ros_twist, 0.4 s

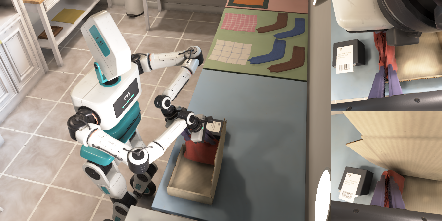R 531 119 169, 36 38 -85, 22 -92 -32, 9. L 408 94 171, 41 14 -90, 18 -98 -8, 8. Base. Camera 890 -931 1452, -36 62 -69, 89 44 -7

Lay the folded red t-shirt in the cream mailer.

right_twist: {linear: {x: 0.010, y: -0.052, z: -0.034}, angular: {x: 0.02, y: 0.01, z: 0.01}}
right_gripper: {position: 0.005}
left_twist: {linear: {x: 0.009, y: -0.048, z: -0.035}, angular: {x: 0.02, y: 0.01, z: 0.00}}
left_gripper: {position: 0.005}
cmd_vel: {linear: {x: 0.000, y: 0.000}, angular: {z: 0.000}}
